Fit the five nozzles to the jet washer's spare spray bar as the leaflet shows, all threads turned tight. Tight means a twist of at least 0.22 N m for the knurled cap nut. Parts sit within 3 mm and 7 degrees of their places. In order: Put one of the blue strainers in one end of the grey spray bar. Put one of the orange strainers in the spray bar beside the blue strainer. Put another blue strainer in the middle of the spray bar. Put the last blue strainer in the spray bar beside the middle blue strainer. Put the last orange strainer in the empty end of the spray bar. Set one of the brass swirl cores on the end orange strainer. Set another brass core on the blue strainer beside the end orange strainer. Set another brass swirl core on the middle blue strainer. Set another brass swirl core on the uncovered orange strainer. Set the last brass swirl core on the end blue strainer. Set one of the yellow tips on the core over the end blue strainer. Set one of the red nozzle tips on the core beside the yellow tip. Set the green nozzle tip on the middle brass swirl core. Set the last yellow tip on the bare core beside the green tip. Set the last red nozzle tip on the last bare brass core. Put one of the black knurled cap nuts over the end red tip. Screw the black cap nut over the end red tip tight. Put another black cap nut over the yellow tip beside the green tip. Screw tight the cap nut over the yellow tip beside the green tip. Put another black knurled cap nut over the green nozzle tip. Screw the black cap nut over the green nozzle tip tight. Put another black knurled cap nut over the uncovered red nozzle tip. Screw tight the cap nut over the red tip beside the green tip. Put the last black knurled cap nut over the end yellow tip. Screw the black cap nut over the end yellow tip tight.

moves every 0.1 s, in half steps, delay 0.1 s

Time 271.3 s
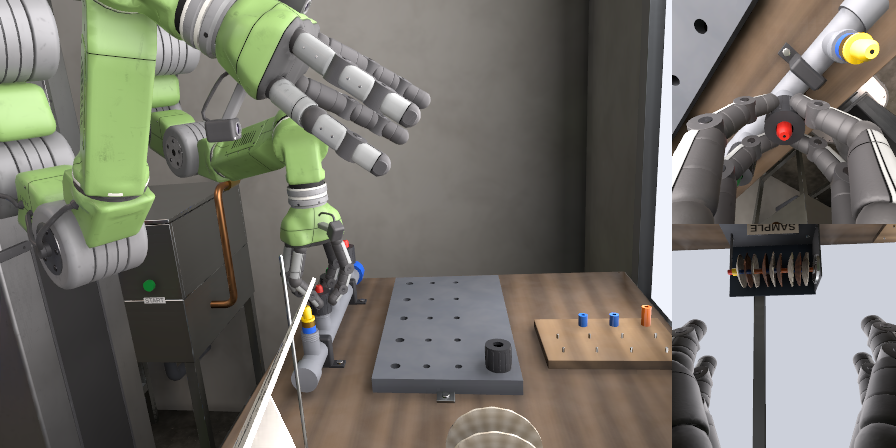C515 R511509357580557483521500598126t518426647i518574647m482574647r482426647e428535398 L486581452500600500404500472008t519512645i518488645m482490645r482511645e433524507

L498496501500524500500
Lt499491496i501514494m501512494r501489495e502530499
Lt499494497i501511495m501509496r501492497e502534499
Li501511495m501509496r501492497e500522500
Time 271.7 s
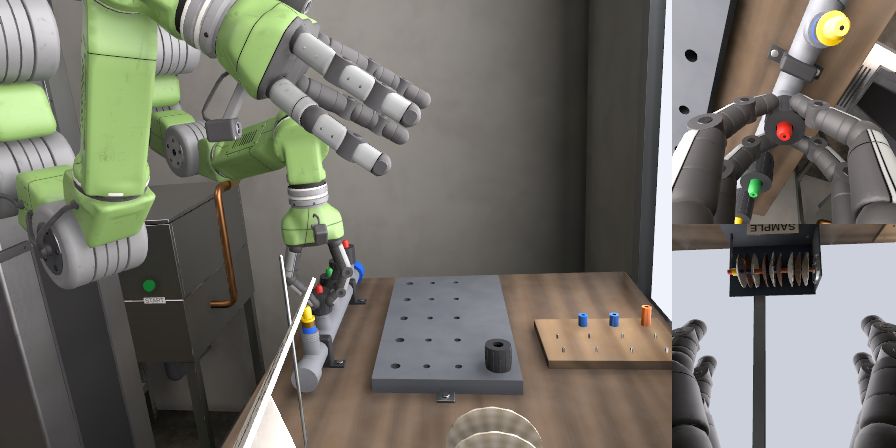C515 R511509357580557483521500598126t518426647i518574647m482574647r482426647e428535398 L486581452500600500402500482009t519512645i518488645m482490645r482512645e433526507

Lt499493497i501511495m501510496r501491497
Lt499492497i501512495m501511495r501490496
Lt499494498i501510496m501508497r501492497
Lt500498499i500503499m500503499r500497499
Lt500501500i500499500m500499500r500501500
Lt500501500i500499500m500499500r500501500
Lt500502500i500499500m500498500r500502500
L499498503500488500500t500503500i500498500m500498500r500502500
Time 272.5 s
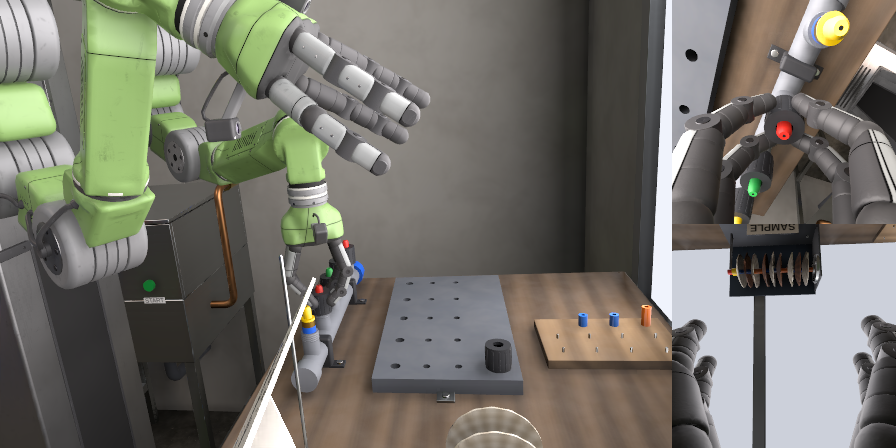C515 R511508357580557483521500598126t518426647i518574647m482574647r482426647e427535398 L486581452500600500402500482013t519514646i518485646m482488646r482513646e433527507

L499498503500470500500t500506500i500495500m500492500r500506500
L498500501500434500500t499508500i500493500m500490500r500508500
L498500501500400500500t499505501r500509501
L498500501500382500500m500497501r500504501
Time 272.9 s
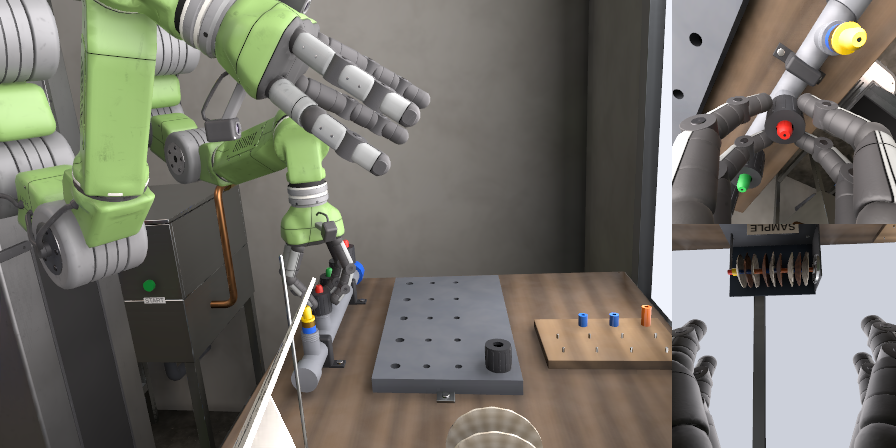C515 R511508357580557483521500598126t518426647i518574647m482574647r482426647e428535398 L486581452500600500414500449026t519521646i518480646m482480646r482520646e433529507

L499498503500378500500
L497500503500380500500
L499498503500380500500r500499500
L499500503500378500500
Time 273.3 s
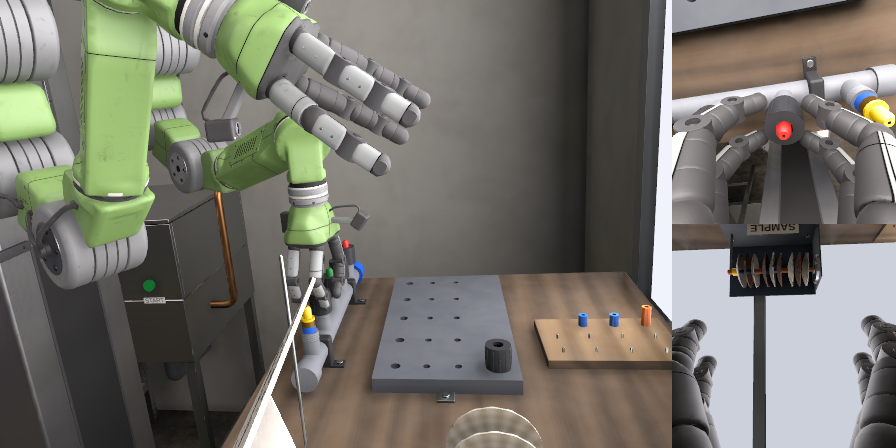C515 R511509357580557483521500598126t518426647i518574647m482574647r482426647e428535398 L486581452500600500484500401029t518522647i518478646m482478647r482523647e434534506

L499498503500378500500
L499500503502380499500
L498500501502380499500
L498500501500380500500
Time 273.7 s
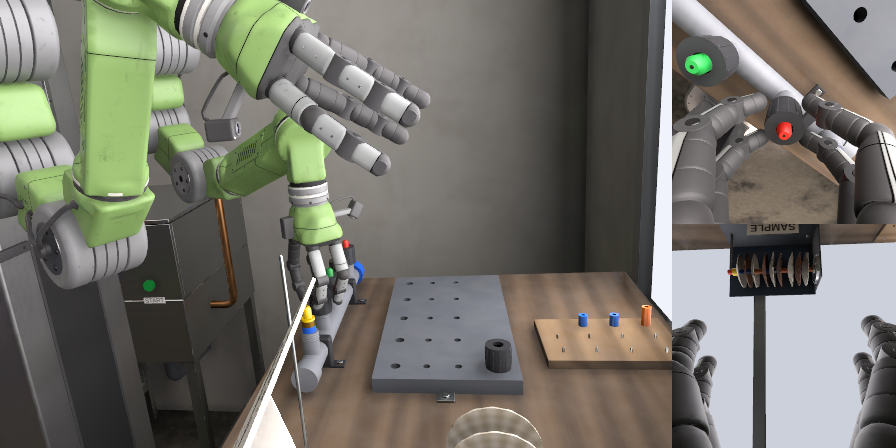C515 R511508357580557483521500598126t518426647i518574647m482574647r482426647e428535398 L486581452500600501567501426029t518522647i518478646m482478647r482522646e435538505

L498498501500380500500
L499498503500378500500e502506499
L499500503500378500500
L499500503500380500500e502502499
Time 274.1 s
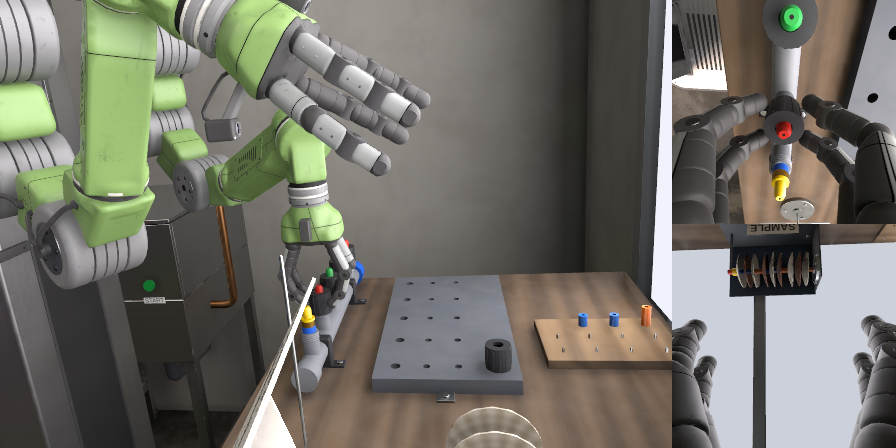C515 R511508357580557483521500598126t518426647i518574647m482574647r482426647e427535399 L486581452500600500600500506029t518522647i518478646m482478647r482522646e435541505

Re503504497 L498498501500380500500e500496500
L498498501500380500500e498494501
L497500503500380500500
L499498503500378500500e502504499
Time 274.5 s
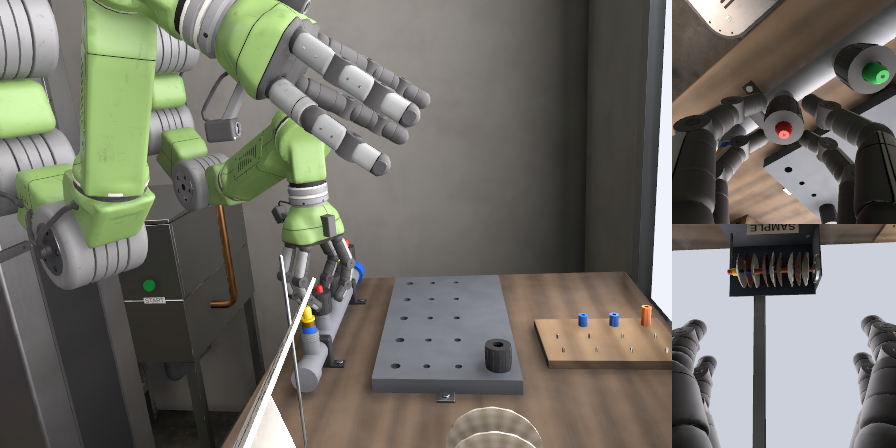C515 R511508357580557483521500598126t518426647i518574647m482574647r482426647e428535398 L486581452500600500559500581029t518522647i518478646m482478647r482522646e435541505

L499500503500378500500e502500499
L499498503500378500500e502498499
L499500503500380500500e502500499
L498498501499380498500e502502499
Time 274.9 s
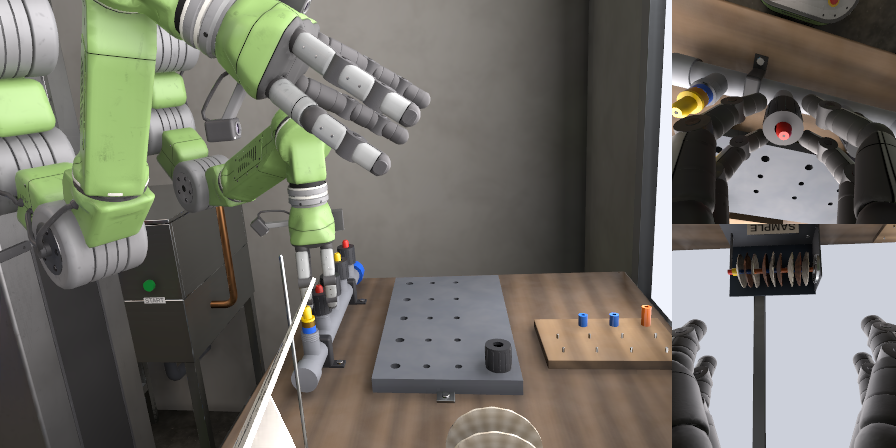C515 R511508357580557483521500598126t518426647i518574647m482574647r482426647e427535398 L486581452500600500474500597029t518522647i518478646m482478647r482522646e435541505

L498498501499388498500e502502499
L499498503500428500500
L499500503500472500500
L499500503
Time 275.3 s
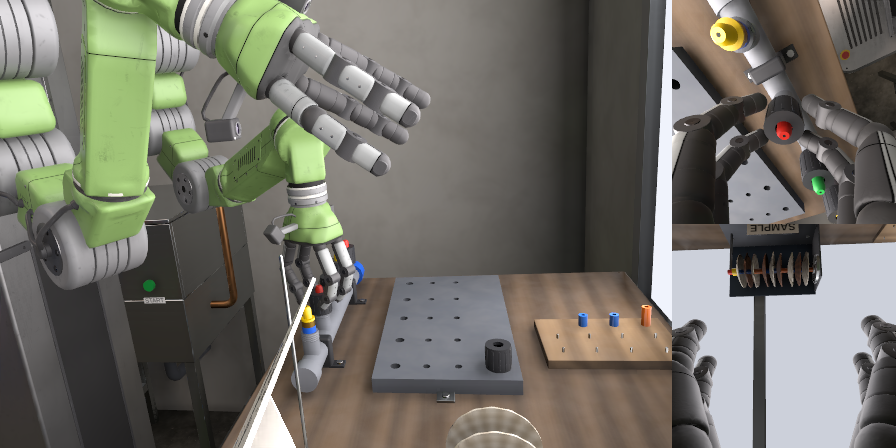C515 R511508357580557483521500598126t518426647i518574647m482574647r482426647e428535398 L486581452500600500421500561029t518522647i518478646m482478647r482522646e435541505

hold
Lt500497500i500502500m500503500r500498500
Lt500495500i500508500m500505500r500492500
Lt500495500i500510500m500505500r500495500
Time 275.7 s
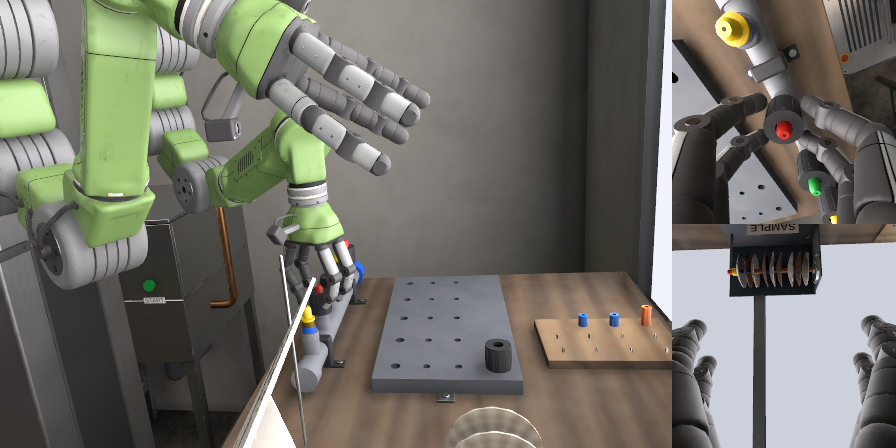C515 R511508357580557483521500598126t518426647i518574647m482574647r482426647e428535398 L486581452500600500421500561023t518519647i518480646m482481647r482519647e435542505

Lt500495500i500504500m500506500r500495500
Lt500495500i500504500m500505500r500495500
Lt500497499i500505498m500505498r500495498
L498498501498508501500t500493496i500513495m500511495r500489495
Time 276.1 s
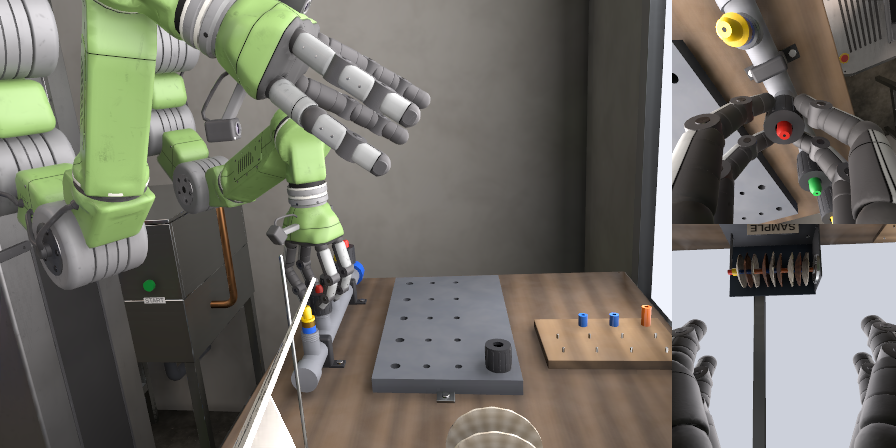C515 R511508357580557483521500598126t518426647i518574647m482574647r482426647e428535398 L486581452500600500421500561014t518515647i518485647m482486647r482514647e435542505

L498500501498546501500t500490495i500517493m500515493r500485493
L499498503500588500500i500516493
L499498503500608500500t500490496i500517493m500514494r500485494
L496498501500612500500t500488495i500520491m500516492r500483492
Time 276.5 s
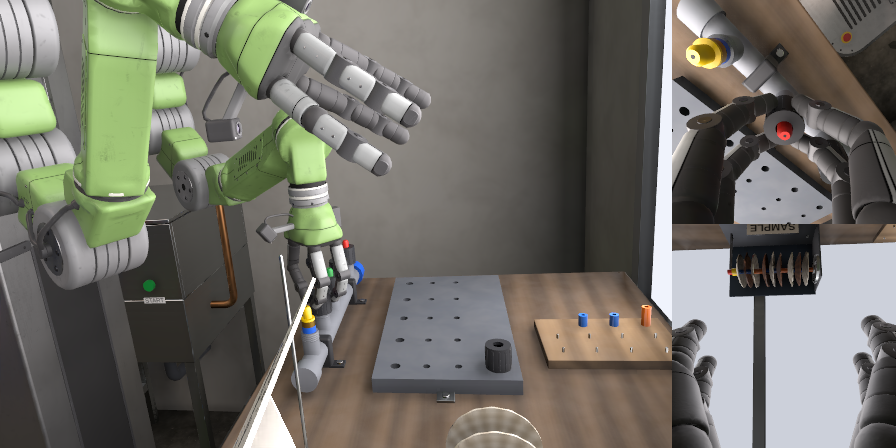C515 R511509357580557483521500598126t518426647i518574647m482574647r482426647e428535398 L486581452500600500463500593010t519513645i518487646m482489645r482512645e435539505

L497498503499614498500t500487494i500522489m500518491r500480491
L497498503499614498500t499486494i500524488m500520490r500478490
L497496503500614500500t499487494m500519491r500480490
L497496503500614500500t499488494i500523489m500518491r500481491
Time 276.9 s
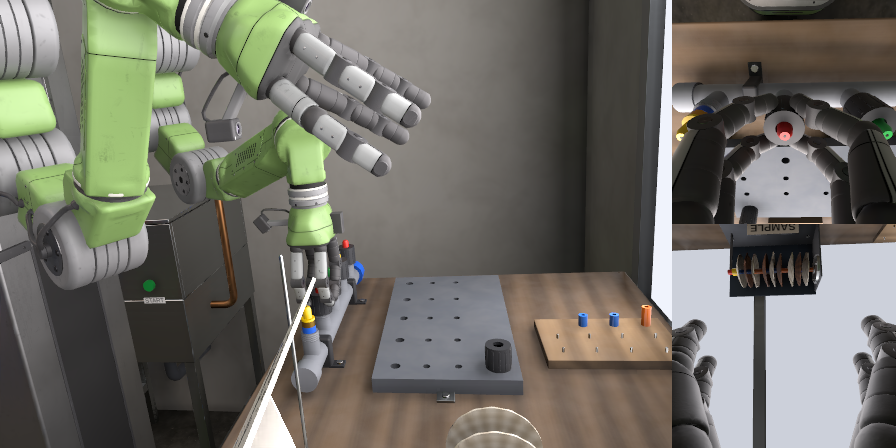C515 R511509357580557483521500598126t518426647i518574647m482574647r482426647e428535398 L486581451500600500544500590009t519512645i518487646m482489645r482511645e434536506

L497498503500612500500i500522489r500482491
L499498503500612500500t499489495i500521490m500516492r500483492
L499496503500614500500
L499496503499614498500
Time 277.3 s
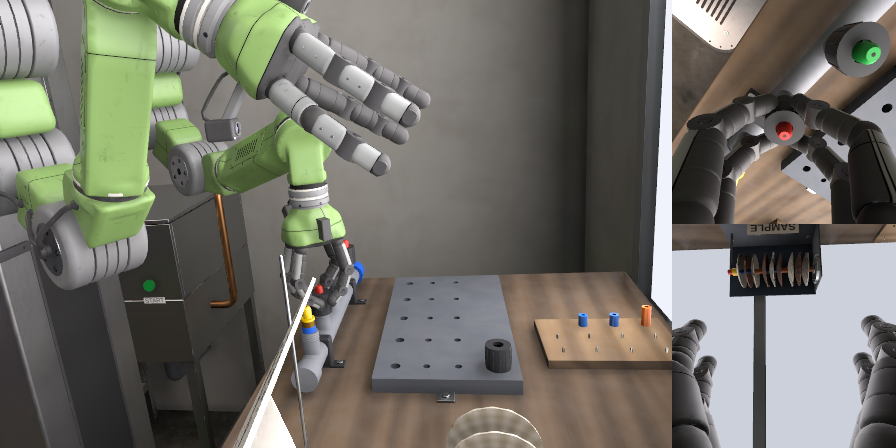C515 R511508357580557483521500598126t518426647i518574647m482574647r482426647e428535398 L486581451499600500596501528009t519512645i518487646m482489645r482511645e434532506

L499498503499614498500
L500498504500614500500t499489495m500515493
L500496504500612500500
L500498504500612500500e500498500
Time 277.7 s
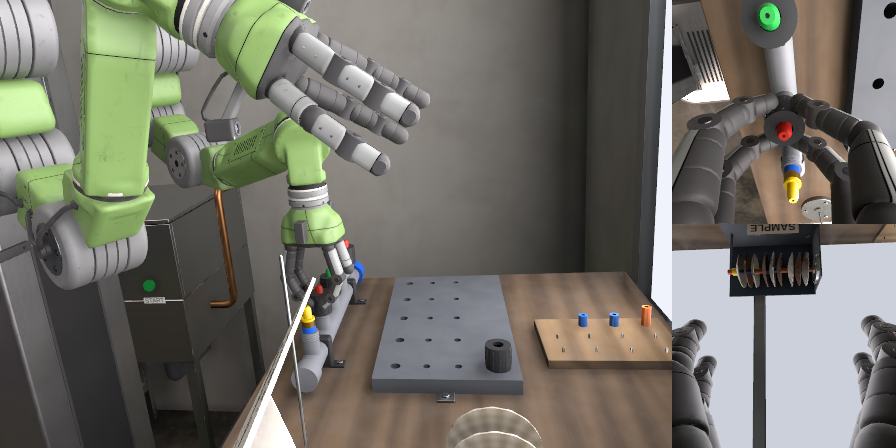C515 R511509357580557483521500598126t518426647i518574647m482574647r482426647e428535398 L486581451499600501586501448009t519512645i518487646m482489645r482511645e433529507

L499498503499614498500
Re500502500 L499496503498614501500e500504500
Re498498501 L501498502500614500500e502506499
L501498502500612500500
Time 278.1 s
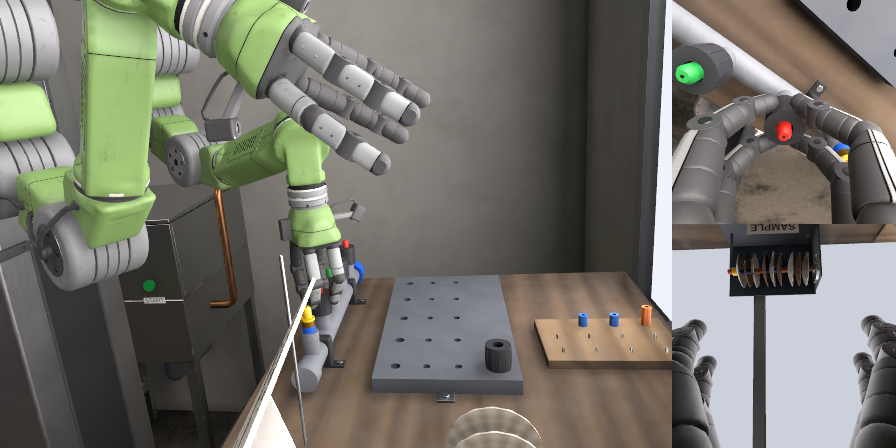C515 R511508357580557483521500598126t518426647i518574647m482574647r482426647e428535398 L486582452500600500519501402009t519512645i518487646m482489645r482511645e433530507

L499496503500614500500
L501498502498614501500
L501498502498614501500
L499496503499612498500t499490495m501515493r501484492
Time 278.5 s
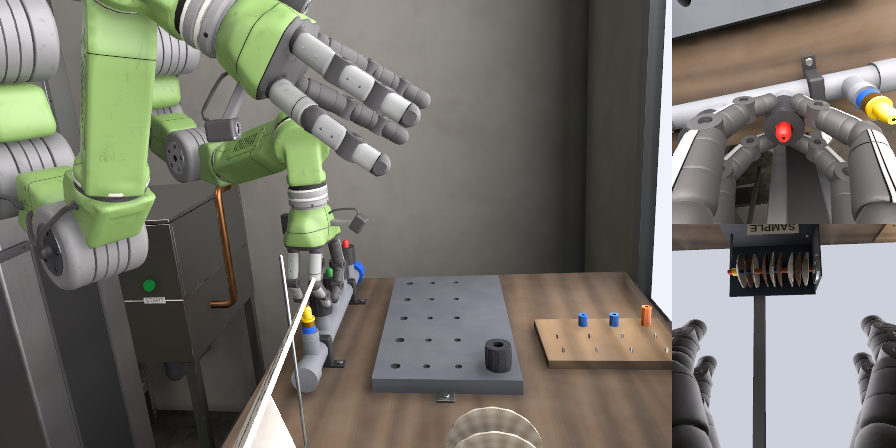C515 R511508357580557483521500598126t518426647i518574647m482574647r482426647e428535398 L486582452500600500440500420009t519512645i518487646m482489645r482511645e433526507

L498498501499612498500
L498498501500606500500
L498496501500568500500t499489495i501522489m501515493r501483492
L498496501500526500500i501522489m501516493r501482492
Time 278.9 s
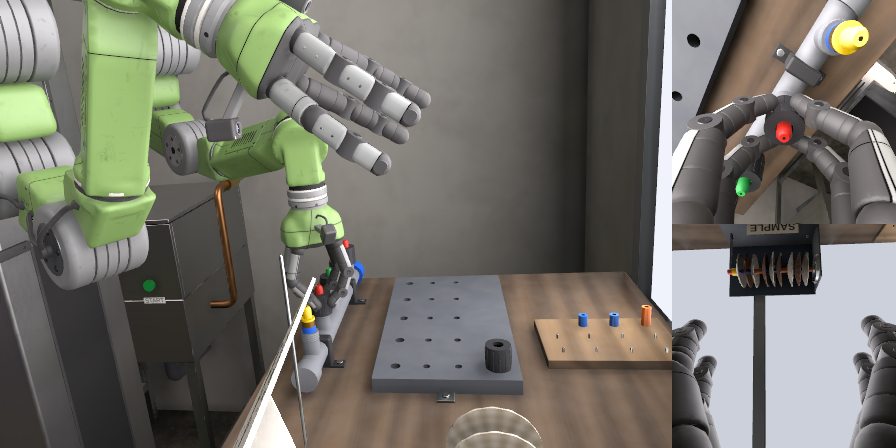C515 R511508357580557483521500598126t518426647i518574647m482574647r482426647e428535398 L486582452500600500403500476009t519512645i518487646m482489645r482511645e432524507

Lt499491496i501519491m501513495r501485494
Lt499493497i501516492m501509496r501489495
Lt499494498i501513495m501508497r501490496
Lt500498499i500505498m500503499r500496499e504506499
L498498501t500500499i500499500m500500499r500500499
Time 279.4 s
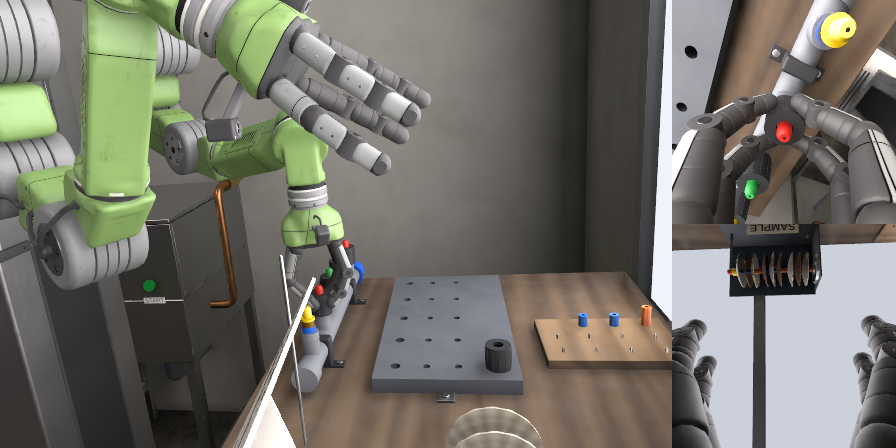C515 R511508357580557483521500598126t518426647i518574647m482574647r482426647e428535398 L486582452500600500402500478011t519513646i518487646m482489646r482512646e432524507

Lt500501500m500499500r500501500
L498498501500498500500t500501500i500499500m500499500r500501500
L498498501500488500500t500502500i500499500m500498500r500502500
L498498501500470500500t500506500i500495500m500493500r500506500
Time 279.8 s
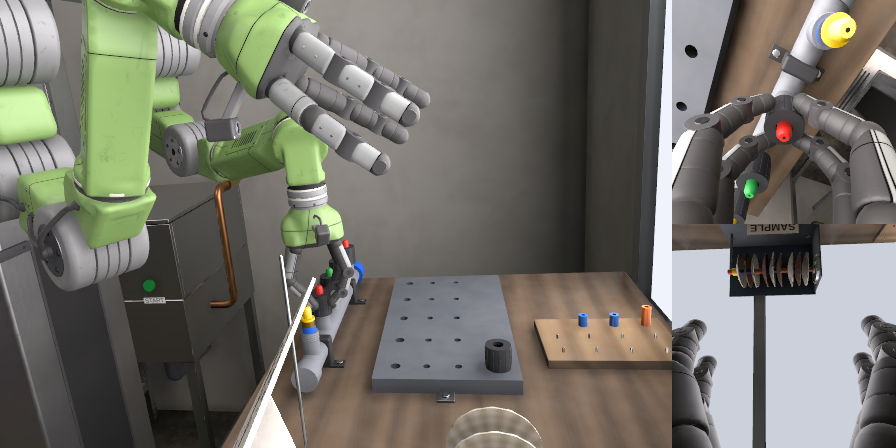C515 R511508357580557483521500598126t518426647i518574647m482574647r482426647e428535398 L486581452500600500403500475015t519515646i518484646m482487646r482514646e433525507

L498498501500434500500t499508500i500493500m500491500r500508500
L499500503500402500500t499505501m500491501r500507501
L499500503500386500500i500497500m500496501r500504501
L499500503500382500500
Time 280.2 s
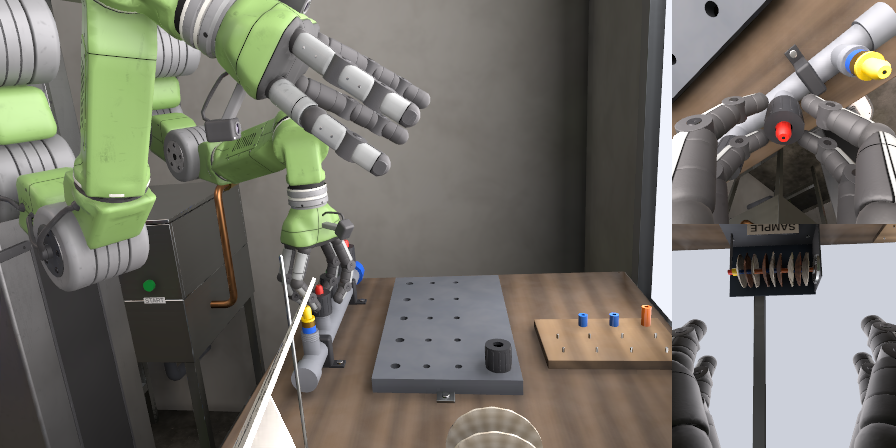C515 R511509357580557483521500598126t518426647i518574647m482574647r482426647e428535398 L486581452500600500437500423028t518522646i518478646m482477646r482522646e433528507

L499500503500380500500
L499500503500380500500
L499498503500380500500
L498498501500382500500
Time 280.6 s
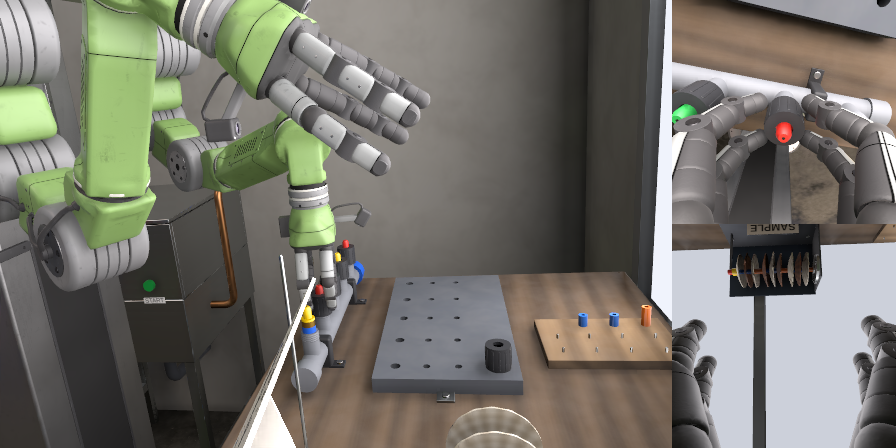C515 R511508357580557483521500598126t518426647i518574647m482574647r482426647e428535398 L486581452500600500519500402028t518522646i518478646m482478647r482522647e434532506

L498498501500382500500
L499500503500382500500
L499500503500382500500
L499500503500380500500
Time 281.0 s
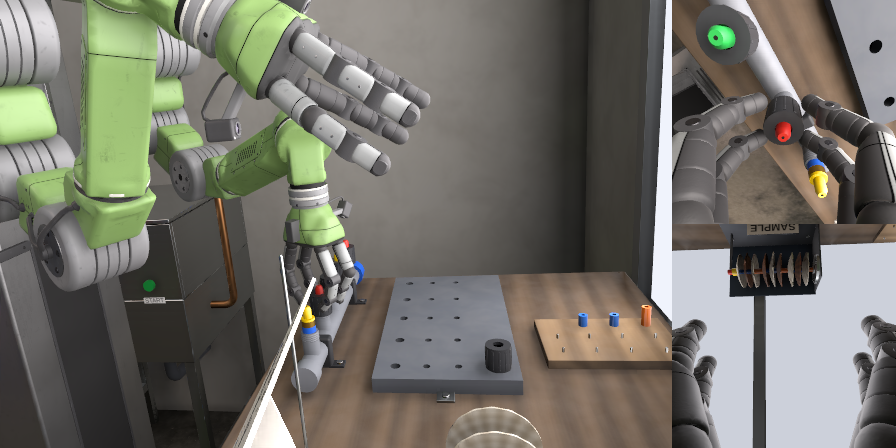C515 R511508357580557483521500598126t518426647i518574647m482574647r482426647e428535398 L486581452500600500587500451028t518522646i518478646m482478647r482522647e434537506

L498498501500380500500
L498498501500382500500
L498500501500382500500
L499500503500382500500e501504497
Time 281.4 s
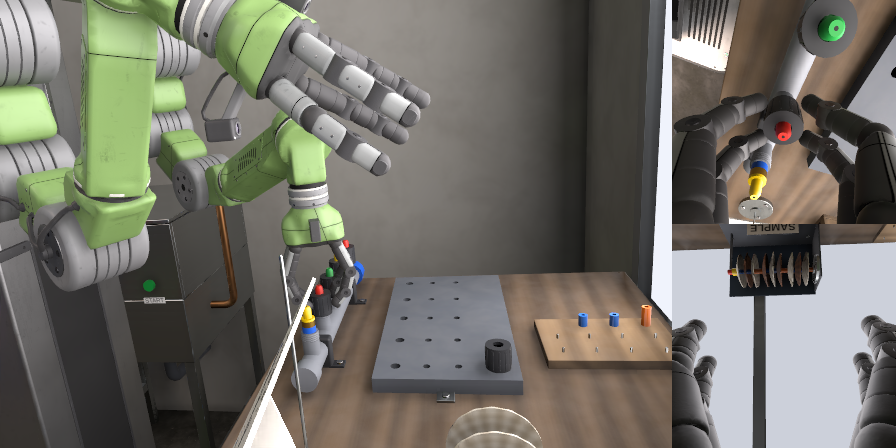C515 R511508357580557483521500598126t518426647i518574647m482574647r482426647e428535398 L486581452500600500593500536028t518522646i518478646m482478647r482522647e435542505

L499498503500382500500
Re500498500 L497498503500380500500e500496500
L496500501500380500500
L499500503500382500500
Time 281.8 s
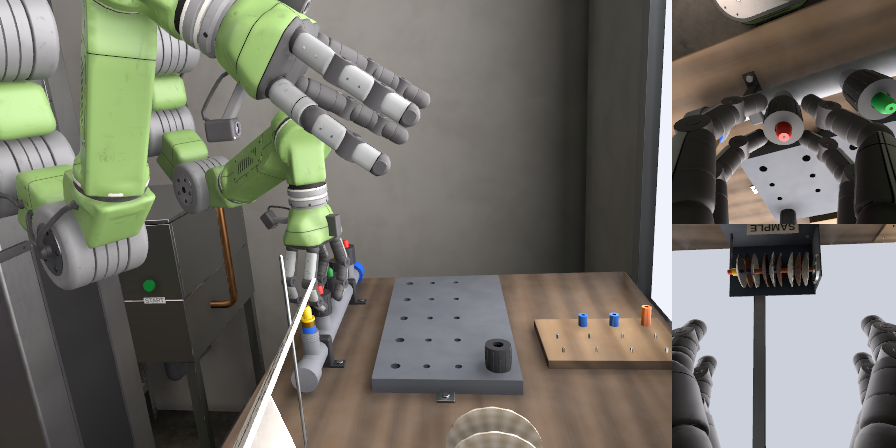C515 R511508357580557483521500598126t518426647i518574647m482574647r482426647e428535398 L486581452500600500532500595028t518522646i518478646m482478647r482522647e435542505

L501500502498382501500
L501498502498380501500
L498498501500380500500
L498498501500390500500
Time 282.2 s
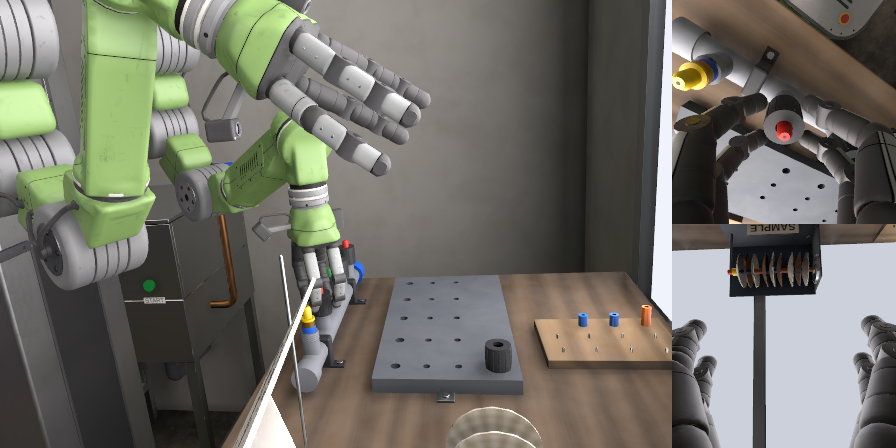C515 R511509357580557483521500598126t518426647i518574647m482574647r482426647e428535398 L486581452500600500448500585028t518522646i518478646m482478647r482522647e436546504

L499500503500432500500
L497500503500474500500
hold
L499498503
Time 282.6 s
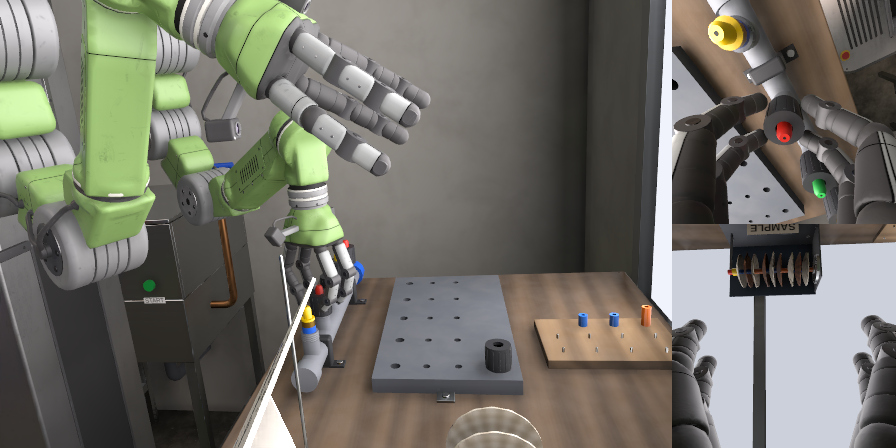C515 R511508357580557483521500598126t518426647i518574647m482574647r482426647e428535398 L486581452500600500424500565028t518522646i518478646m482478647r482522647e436547503

Lt500498500i500502500m500503500r500497500
Lt500492500i500508500m500505500r500495500
L498498501500500500500t500495500i500510500m500505500r500495500
Lt500495500i500504500m500505500r500495500
Re502500499 Lt500496500i500504500m500505500r500495500e499492503
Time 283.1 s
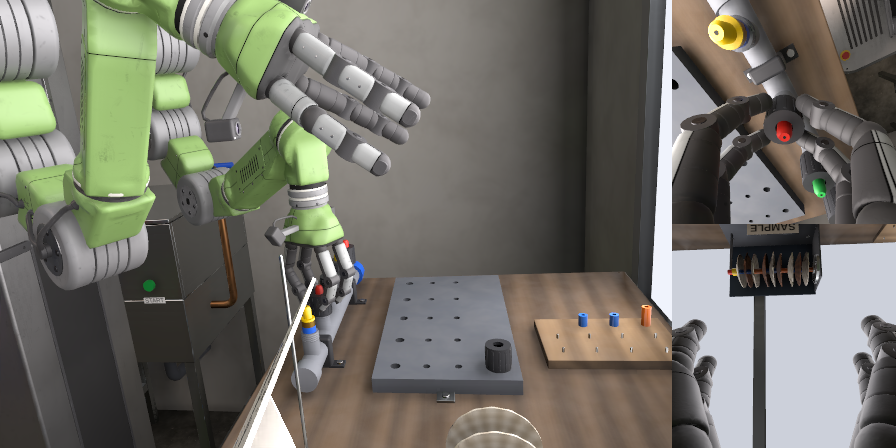C515 R511508357580557483521500598126t518426647i518574647m482574647r482426647e428535398 L486581452500600500424500565015t518516647i518485647m482482647r482518647e436547503

L499500503t500499500i500501500m500501500r500499500
L499500503500508500500t500494498i500510497m500508497r500492497
L499500503500548500500t500490495i500516493m500515493r500485493
L499500503500592500500t500489495i500516492m500515493r500485493
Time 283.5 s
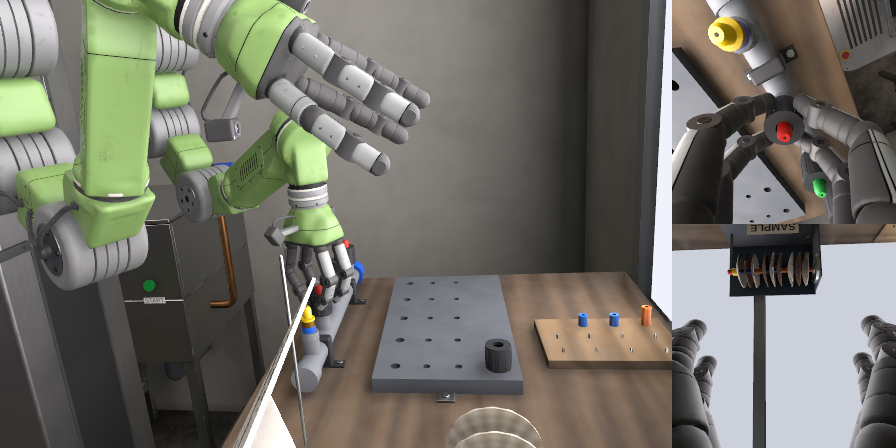C515 R511509357580557483521500598126t518426647i518574647m482574647r482426647e428535398 L486581452500600500428500570011t518514646i518487646m482486646r482514646e436545504

L499498503500612500500t500492496i500515494m500512495r500487495
L499498503500616500500t500491496i500516493m500513495r500486494
L499498503500618500500t500489495i500519491m500516493r500483492
L499498503498618501500t499487494i500522490m500518492r500480491
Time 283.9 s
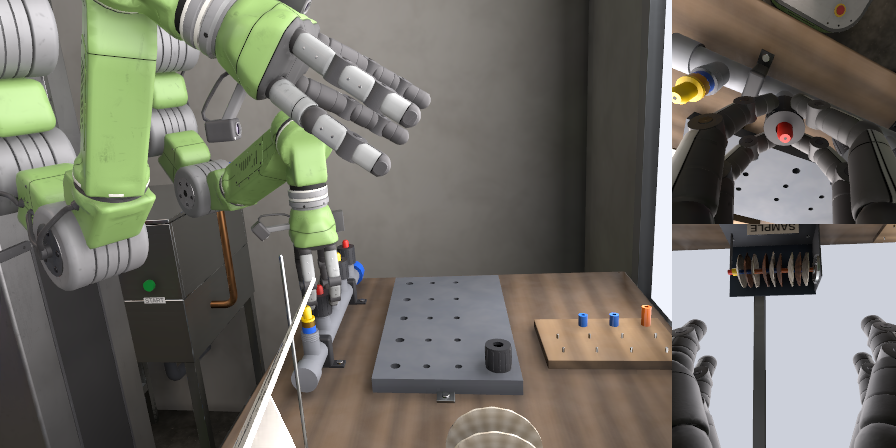C515 R511508357580557483521500598126t518426647i518574647m482574647r482426647e428535398 L486582451500600500501500600009t519513645i518488646m482488645r482513645e435542504

L499498503498618501500
L499498503499618498500r500481491
L499498503499618498500m500517492
L499498503500618500500i500521490r500482492
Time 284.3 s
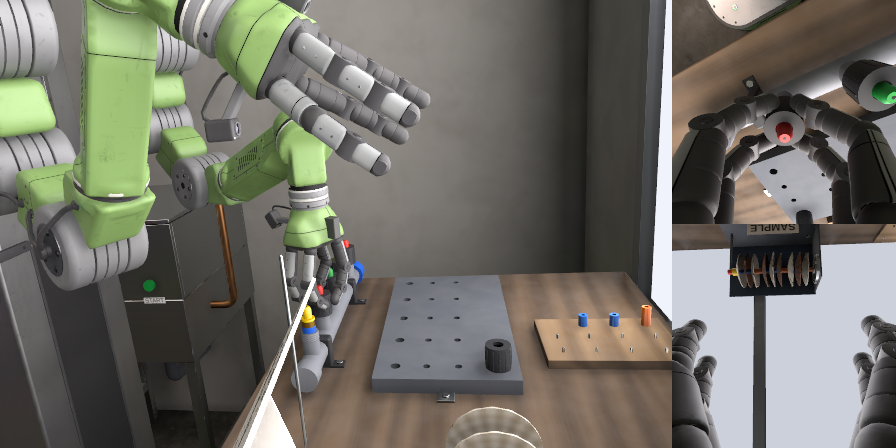C515 R511508357580557483521500598126t518426647i518574647m482574647r482426647e428535398 L486582451500600500577500564008t519512645i518488646m482489645r482513645e434538505

L499498503500616500500
L499498503500616500500t500488495i500520490m500516493
L499498503499618498500
L499498503499618498500
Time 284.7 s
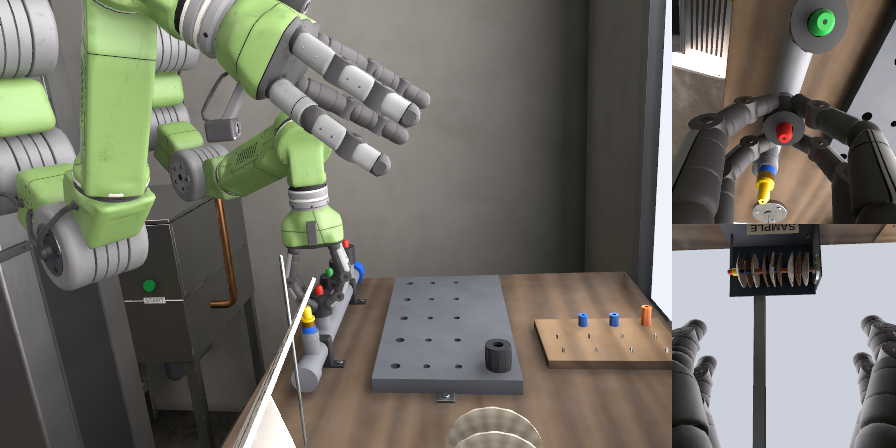C515 R511509357580557483521500598126t518426647i518574647m482574647r482426647e428535398 L486582452499600501599501483008t519512645i518488646m482488645r482513645e434534506

L501498502500618500500
L501498502500618500500t499490495i500519490m500515493r500483492
L501498502498618501500i500519491m500514494r500484493
L501498502498618501500t498493496i501518492m501511495r501486494
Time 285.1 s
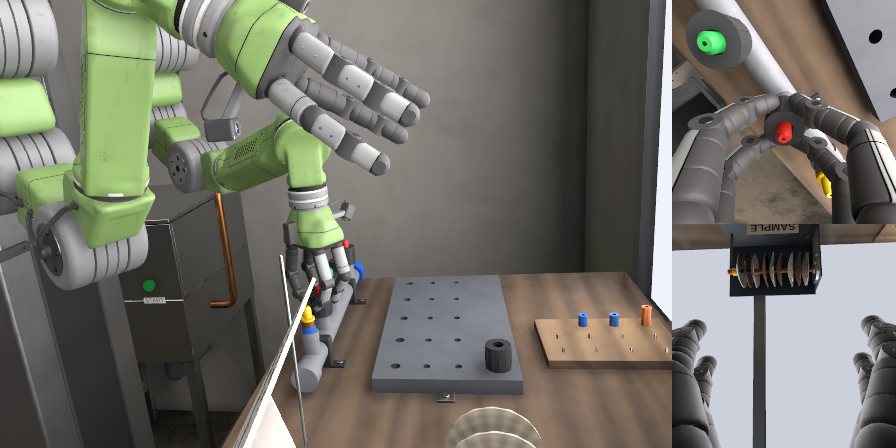C515 R511508357580557483521500598126t518426647i518574647m482574647r482426647e428535398 L486582452500600501551501414006t520510645i518488646m482491644r482511645e433531506

L501496502499618498500t498493497i500517493m500510495e498492501
L503496501499616498500i500516493r500487494e500502500
L504494500499596498500t496497498i500516493m500504496r500489495
L504494499497572499500t496501500i500514495m500499499r500492497
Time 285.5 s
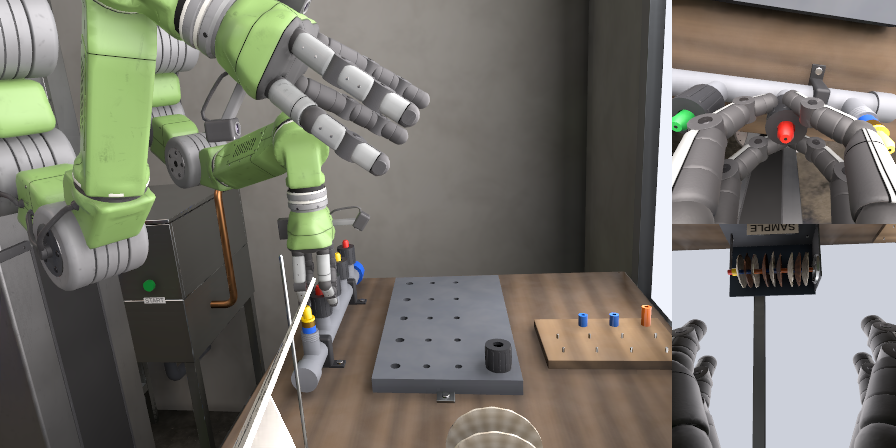C515 R511508358580557483521500598126t518426647i518574647m482574647r482426647e428535398 L486583452499600501472501404001t523503642i518487646m482500642r482510644e433530507

L503492497497542499500t495505502i500511496m500494502r500495498
Lt494508503i500508497m500490503r500497499
Lt494511504i500506498m500487504r500498499
Li500505499m500485505r500499500
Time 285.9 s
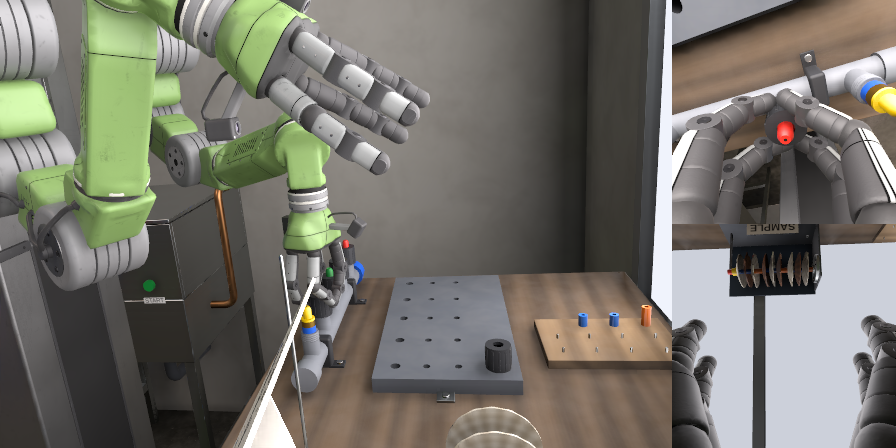C515 R511508358580557483521500598126t518426647i518574647m482574647r482426647e428535398 L486583452499600501451500413000t524501641i518486646m482502641r482513645e433529507

L503492497499508498500t494513505i500503499m500484505r500500501
L503492497499526498500m500483505
L503492497499546498500t494514505i500503500r500500499e503502497
Re501502497 L504492499499546498500i500503499r500500499e503510497
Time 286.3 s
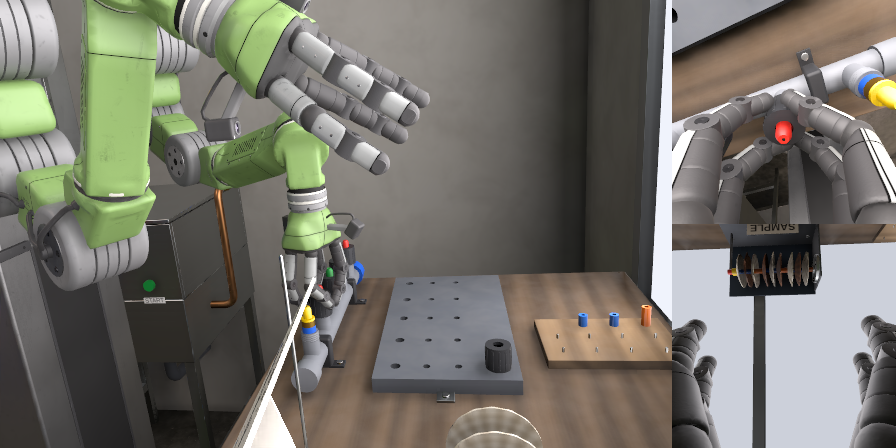C515 R511508357580557483521500598126t518426647i518574647m482574647r482426647e428535398 L485583452500600501437500422005t523504642i518483647m482503640r482515647e433529507

L504492499499536498500i500504499m500482506
L504490499498522501500t495511504i500506498m500483506r500498499
Li500508497r500496499
hold
